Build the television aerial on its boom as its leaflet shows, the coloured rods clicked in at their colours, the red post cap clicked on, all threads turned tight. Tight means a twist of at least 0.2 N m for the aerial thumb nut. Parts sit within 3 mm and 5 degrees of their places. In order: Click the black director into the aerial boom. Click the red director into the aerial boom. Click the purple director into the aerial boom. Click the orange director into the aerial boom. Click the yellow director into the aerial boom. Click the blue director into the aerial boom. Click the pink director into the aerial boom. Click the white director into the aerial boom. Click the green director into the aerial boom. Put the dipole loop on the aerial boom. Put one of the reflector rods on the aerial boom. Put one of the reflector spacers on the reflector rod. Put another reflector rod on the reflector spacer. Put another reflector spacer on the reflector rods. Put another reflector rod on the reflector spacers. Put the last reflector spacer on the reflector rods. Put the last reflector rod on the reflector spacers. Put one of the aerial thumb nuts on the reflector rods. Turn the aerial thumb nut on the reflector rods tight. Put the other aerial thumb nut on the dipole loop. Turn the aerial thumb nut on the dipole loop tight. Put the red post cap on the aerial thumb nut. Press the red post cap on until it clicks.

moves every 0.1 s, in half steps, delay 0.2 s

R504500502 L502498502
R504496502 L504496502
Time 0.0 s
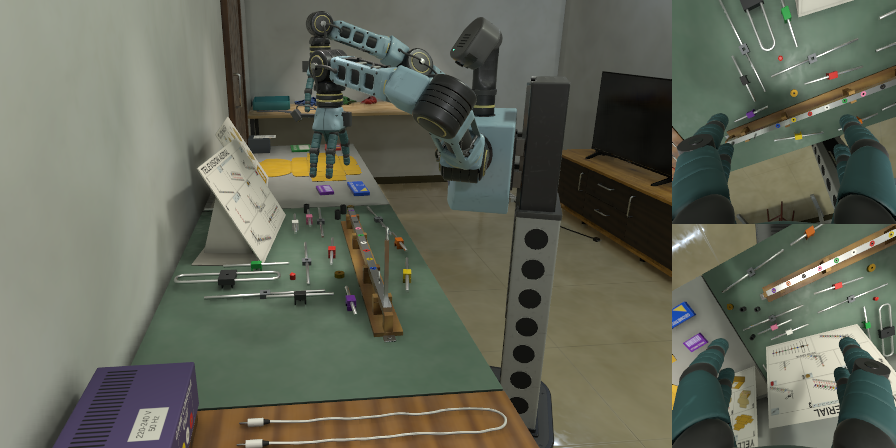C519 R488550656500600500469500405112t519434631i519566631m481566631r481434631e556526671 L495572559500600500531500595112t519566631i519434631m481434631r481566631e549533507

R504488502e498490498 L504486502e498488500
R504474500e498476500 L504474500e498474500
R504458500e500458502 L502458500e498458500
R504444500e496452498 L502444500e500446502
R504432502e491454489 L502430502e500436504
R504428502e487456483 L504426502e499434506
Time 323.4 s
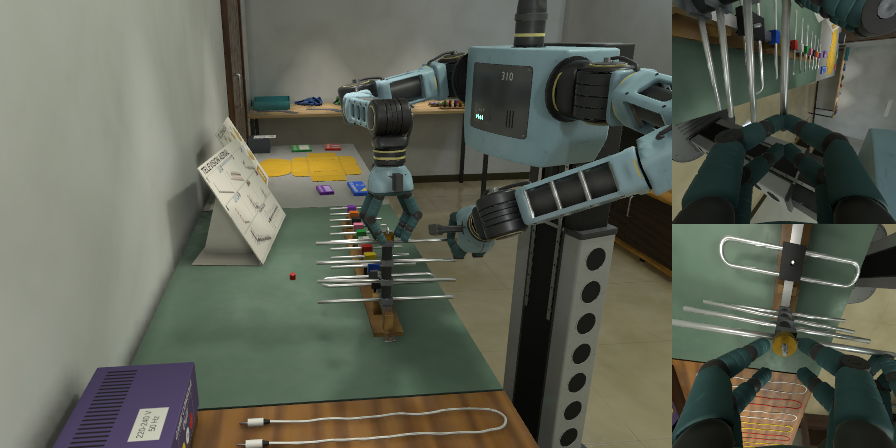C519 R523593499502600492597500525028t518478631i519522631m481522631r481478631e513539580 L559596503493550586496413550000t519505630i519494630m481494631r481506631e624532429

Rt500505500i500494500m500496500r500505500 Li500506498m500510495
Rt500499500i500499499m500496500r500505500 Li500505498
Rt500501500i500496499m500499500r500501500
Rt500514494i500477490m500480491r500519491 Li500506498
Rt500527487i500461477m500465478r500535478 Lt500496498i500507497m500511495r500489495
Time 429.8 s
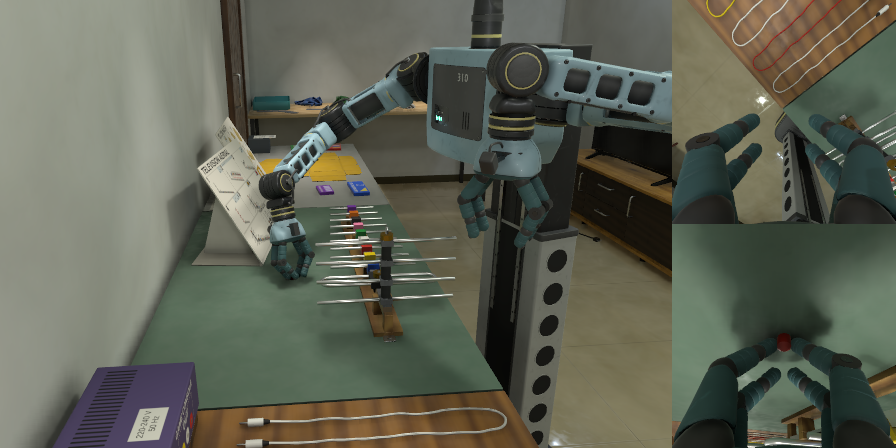C519 R472640561519594472582500557011t519487631i519514631m481510630r481490630e499560637 L556568435500600500418500557050t519533631i519467631m481467631r481533631e632528438

hold
hold
R502490500
R504476500
R511454491500492500500
R522432478500482500500
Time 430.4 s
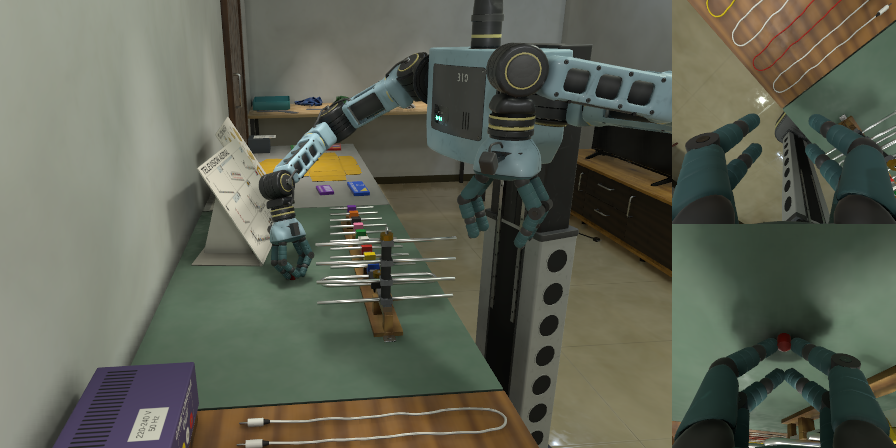C519 R472640561519594472582500557010t519487631i519514631m481507629r481494628e499560637 L556568435500600500418500557050t519533631i519467631m481467631r481533631e632528438

R540414457500470500500
R557404441502462500500
R571400426500458500500
R579400418500458500500
R583402417500458498500
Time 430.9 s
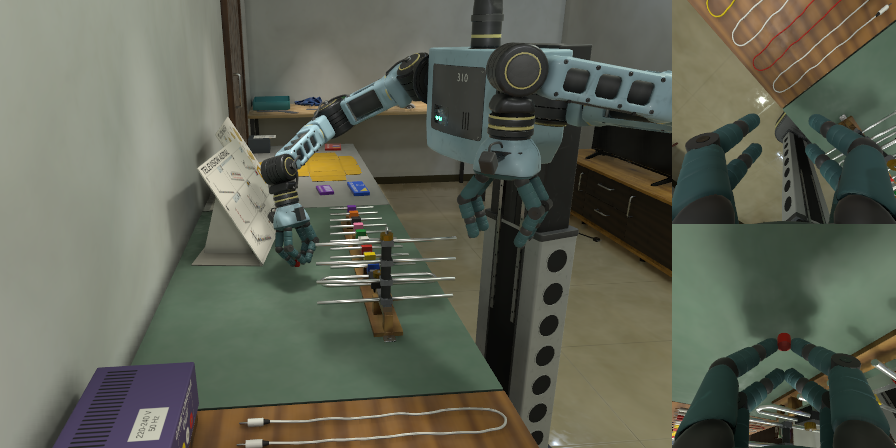C519 R477627556522594474574501567010t519487631i519514631m481507629r481493628e497557637 L556568435500600500418500557050t519533631i519467631m481467631r481533631e632528438

R586404415500458498500e464484423
R588406413500458498500
R588408411500458500500
R588410411500458500500
R588410411500458500500
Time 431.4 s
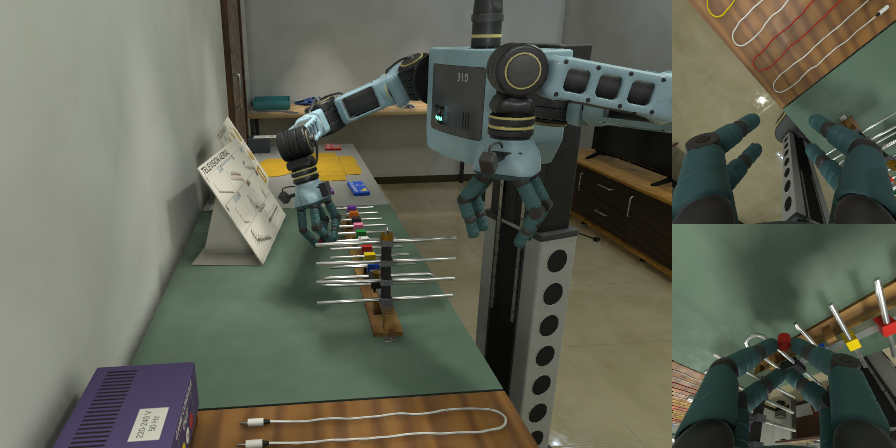C519 R493608539529594482552500585010t519487631i519514631m481507629r481493628e491554624 L556568435500600500418500557050t519533631i519467631m481467631r481533631e632528438

R590412409500458498500
R590414409500456498500
R592418408500454498500
R592424410498452500500
R585446417498452500500
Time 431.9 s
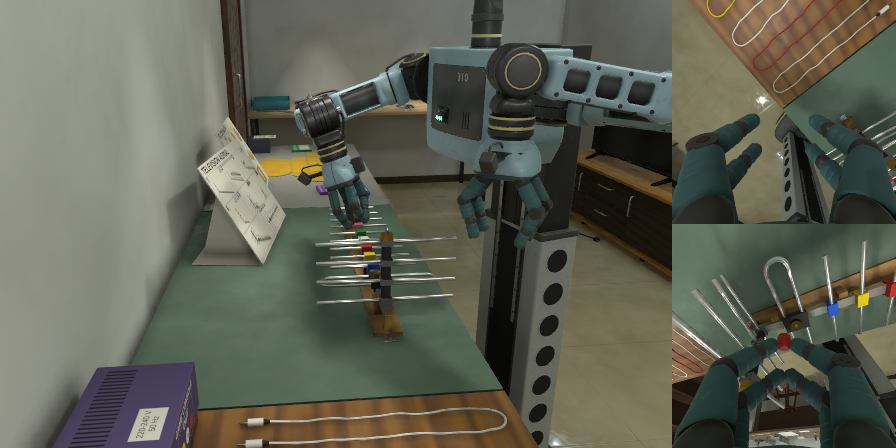C519 R510591521533594492526500597010t519487631i519514631m481507629r481493628e486550601 L557568435500600500418500557050t519533631i519467631m481467631r481533631e632528438

R574470428498454500500
R552496452498466500500
R528514474
R511516493
hold
